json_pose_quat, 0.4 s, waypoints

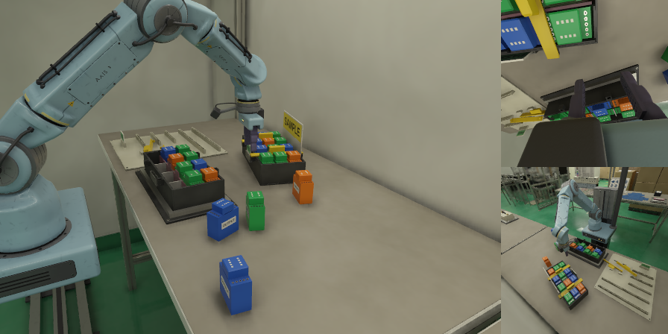R 629 72 127, 0 -1 -100, -19 -98 1, 48. Base. Camera 168 -788 441, 45 81 -38, 88 -48 1
{"arm": {"position": [0.629, 0.072, 0.127], "rotation": [0.004, 0.995, -0.096, 0.001], "gripper": 0.048}, "base": [0.000, 0.000, 0.000]}

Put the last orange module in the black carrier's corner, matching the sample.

{"arm": {"position": [0.720, -0.062, 0.119], "rotation": [0.002, 0.990, -0.144, 0.000]}}
